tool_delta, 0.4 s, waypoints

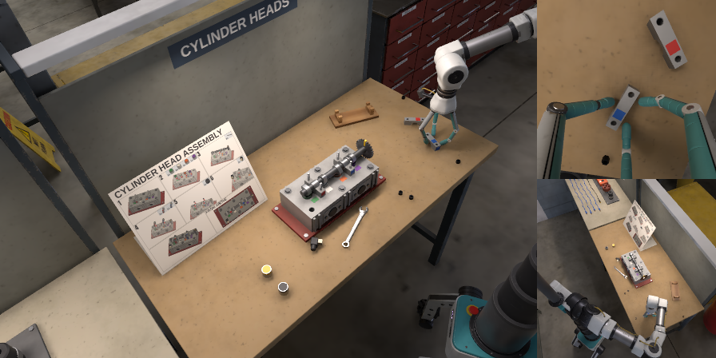R 488 1091 1106, 0 100 0, 94 0 33, 45, tips 0 -29 199, 25 15 199, -25 14 199. Base. Camera 1952, -8 75 66, 99 10 0

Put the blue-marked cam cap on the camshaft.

R500499501500500500491t500505500i496497500m504498500 B500500500
